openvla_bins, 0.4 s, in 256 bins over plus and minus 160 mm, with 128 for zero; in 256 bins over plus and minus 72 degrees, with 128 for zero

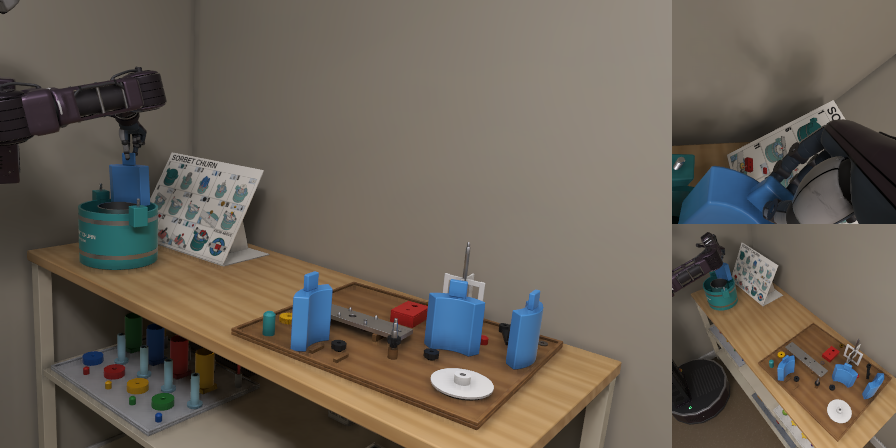R -591 -196 1832, -7 97 23, -1 -24 97, 7, tips 11 27 104, 19 47 105, 1 46 105, -9 36 47, -18 35 43. Base. Camera 547, 7 -97 -22

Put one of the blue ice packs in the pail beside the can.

124 183 143 128 128 128 0 128 128 128 128 128 128 128 128 128 128 128 128 128 128 128 128 128 128
